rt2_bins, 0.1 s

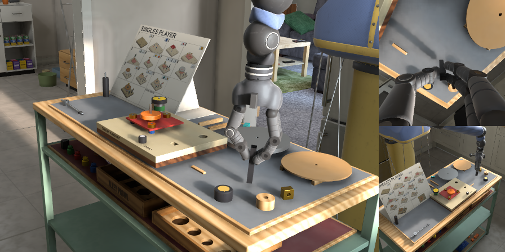R 780 144 93, 0 0 -100, -56 83 0, 6, tips 0 -15 176, 15 14 178, -15 14 177. Base. Camera 1512 809 500, -60 -73 -33, -78 62 3

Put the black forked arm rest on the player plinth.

0 131 115 133 128 128 141 255 128 128 128 128 128 128 128 128 128 128 128 128
